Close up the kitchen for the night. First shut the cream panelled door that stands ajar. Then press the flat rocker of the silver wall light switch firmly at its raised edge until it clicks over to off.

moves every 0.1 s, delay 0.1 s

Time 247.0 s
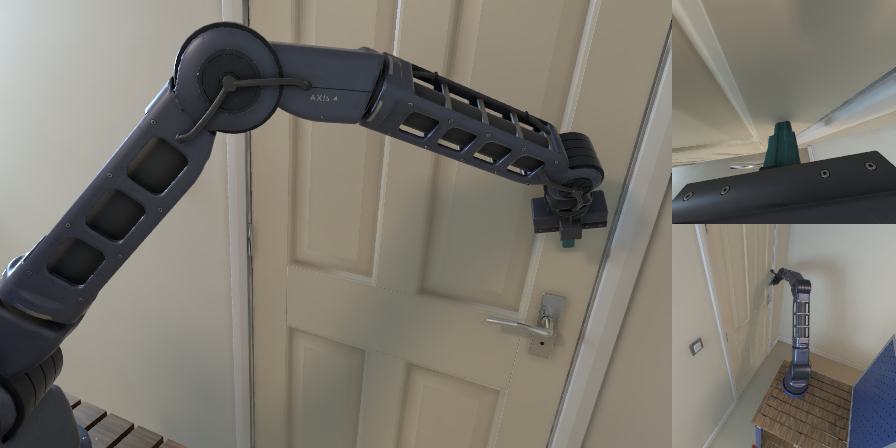C520 R616576438545573552589470465000e471507381

R445495473495502501500
R438496483493502502500
R435495493492502503500
R434496501491503504500
R434495507490503505500
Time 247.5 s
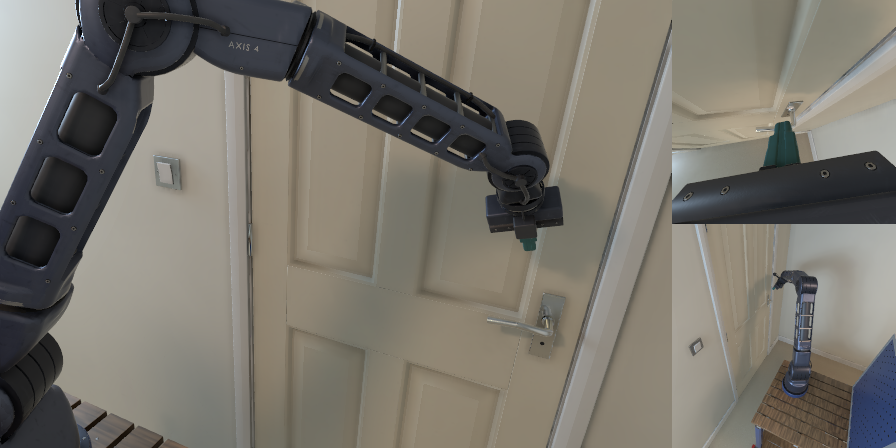C520 R591574428545578544588469465000e450492378

R434495511489503506500
R435495513489503506500
R436495516489503506500
R436495517490503506500
R436495518491503507500
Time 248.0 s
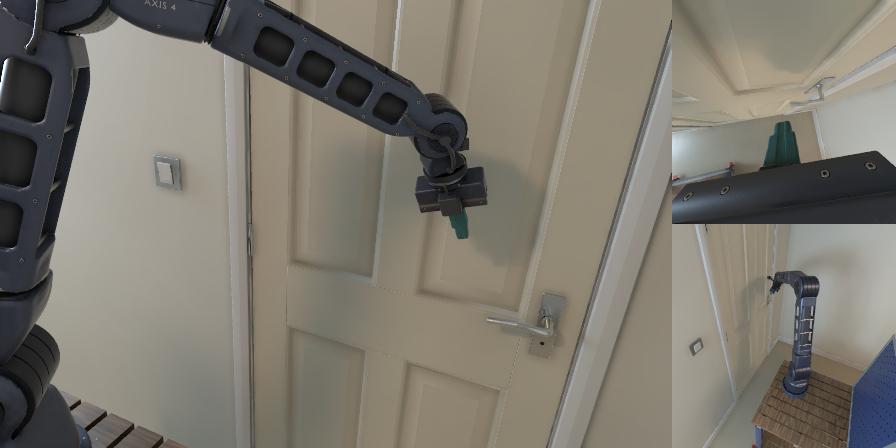C520 R561572433540587529589470465000e426483382

R436495519492502507500
R437495520493502506500
R437495521495502506500
R437495521497502505500
R437495522499501505500
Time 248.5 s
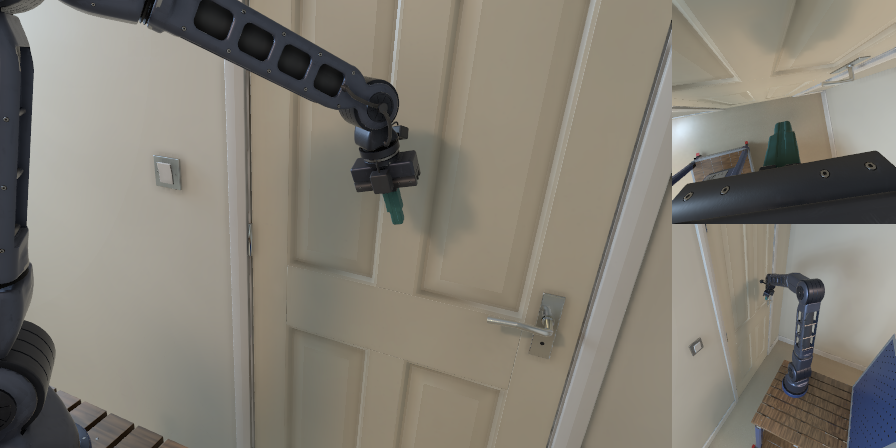C520 R533570442533593518590475465000e406478381

R437495523500501504500
R437495524502501504500
R438495525503501504500
R438495525503501504500
R438495525503501504500
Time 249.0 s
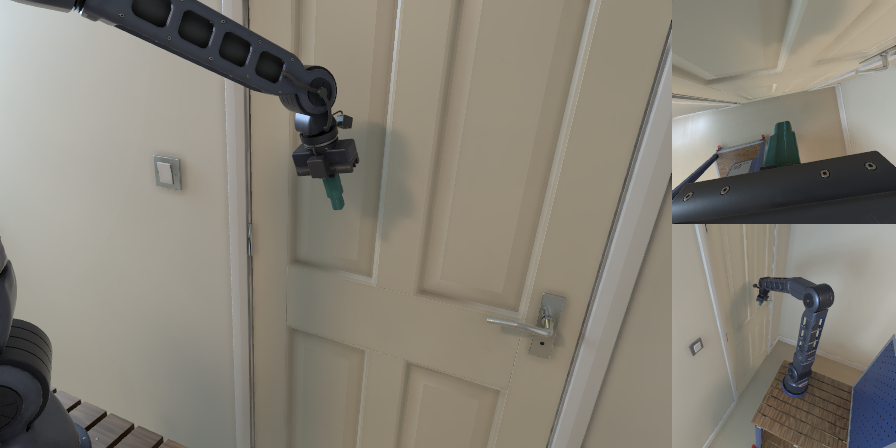C520 R504568452528594519591480463000e389477374

R438495526503500504500
R438495526503500504500
R438495527504500505500
R438495526504501505500e473503487
R439496528506500505500
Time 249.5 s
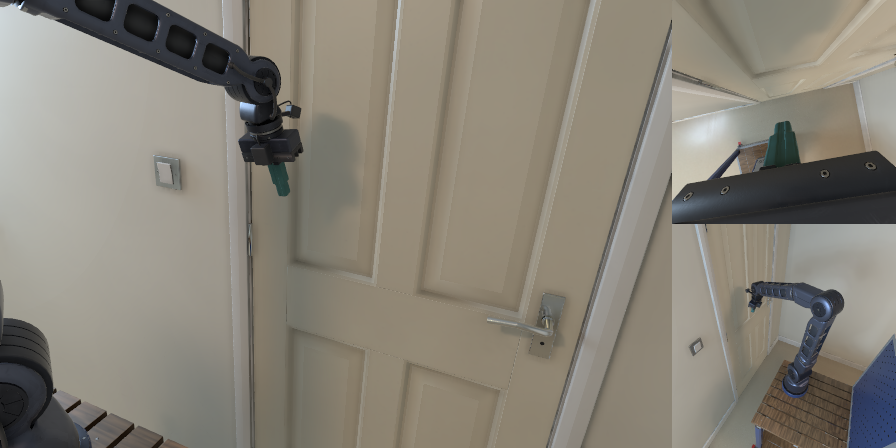C520 R476566463522595523591488461000e376477367

R439496528508500504500
R439496529510500504500
R439495530511500504500
R439496530512500505500
R439496531513499504500
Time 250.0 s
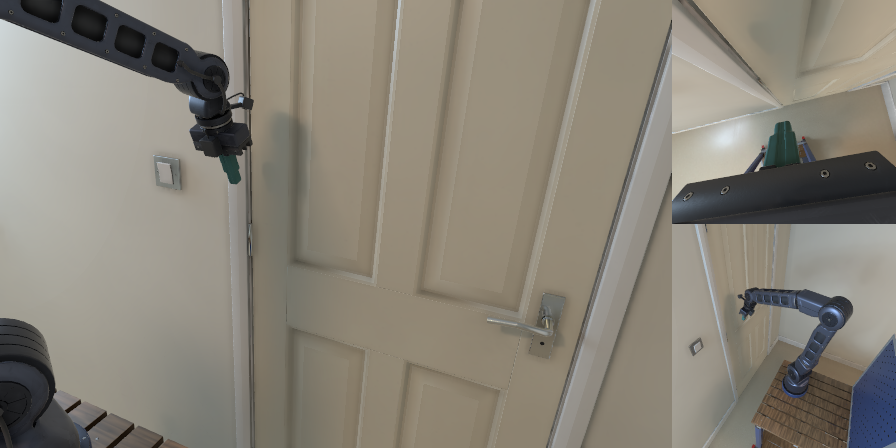C520 R448564476517592536591499460000e365479359

R440497531513499503500
R440496532514500502500e485505484
R441497533513500502500e486505487
R442497534513500502500
R443498535512500501500
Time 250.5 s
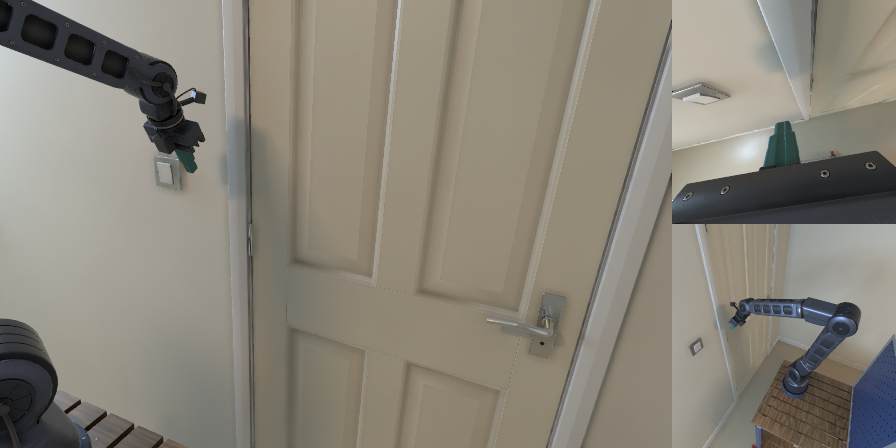C520 R421562490513584553591511461000e358481351

R444498536511501500500
R445500538510501500500
R448501540508501499500
R453504542507500499500e495498523
R461505543505500499500
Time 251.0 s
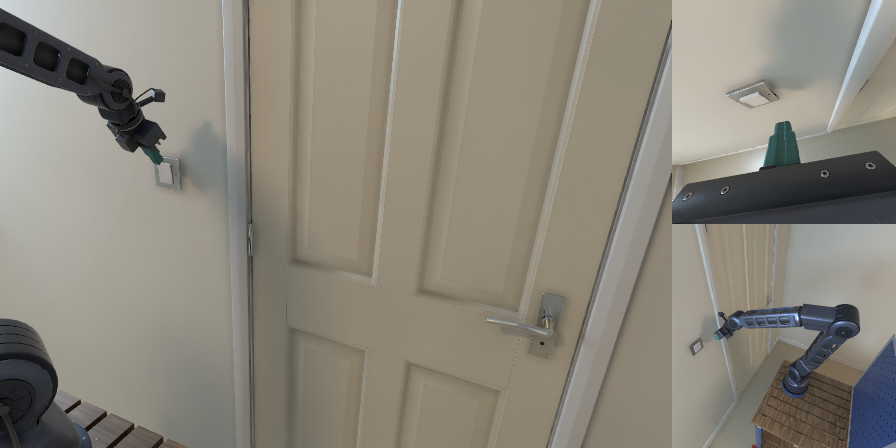C520 R396562507514575565591516461000e355482352

R474507539503500500500
R484506533
R492505520
hold
hold
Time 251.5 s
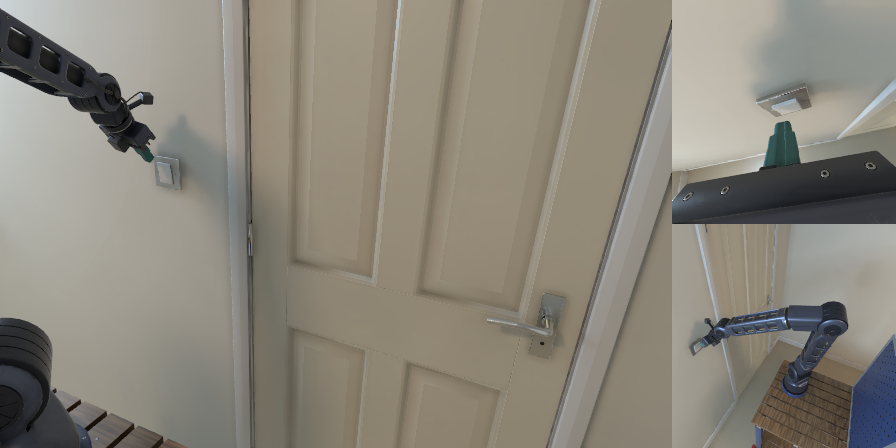C520 R386565521515572568591517462000e356480365

hold
hold
R503509505
R504518510
R506523515
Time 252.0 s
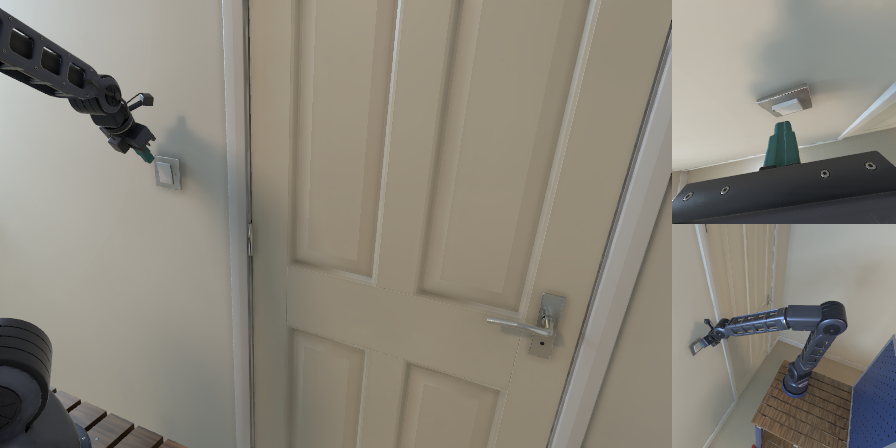C520 R386567522514572568591517462000e356480366

R506519515
R506513514
R505506511
R504502510
R504500508
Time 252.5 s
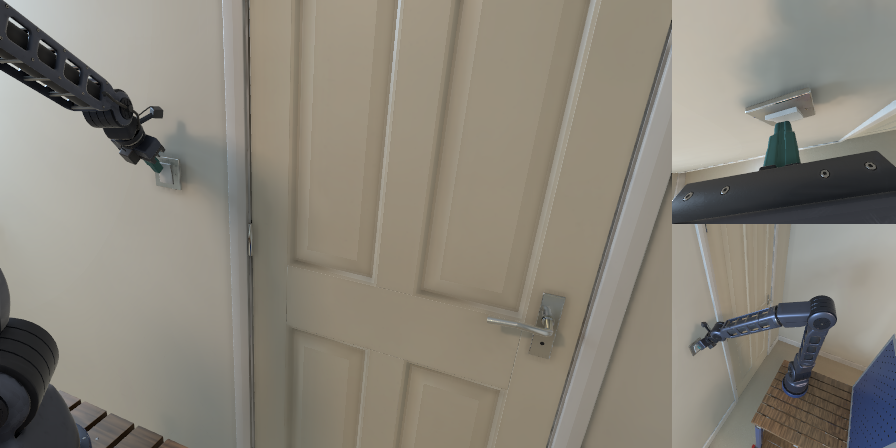C520 R389573528514572568591517462000e362479375

R503500508
R503500507
R502500506
hold
hold
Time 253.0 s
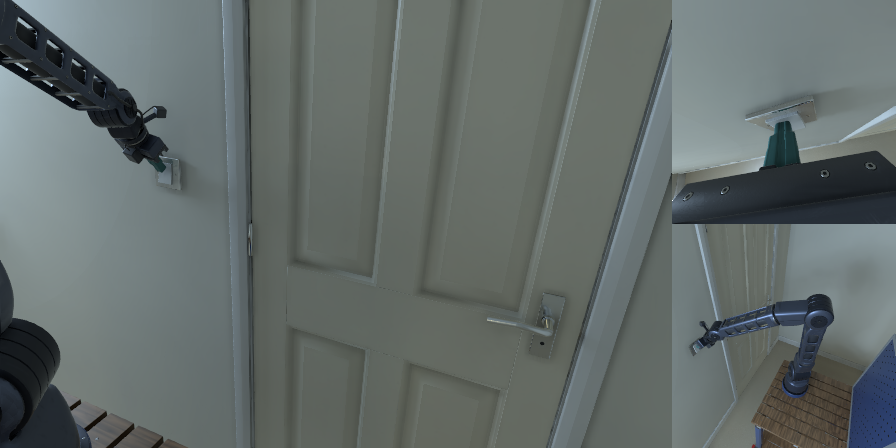C520 R389573530514573567591517462000e364479378

hold
R498499494e489502493
R493499484501500500540e480503483
R486497469496499502540e474505472
R482494459491499504540
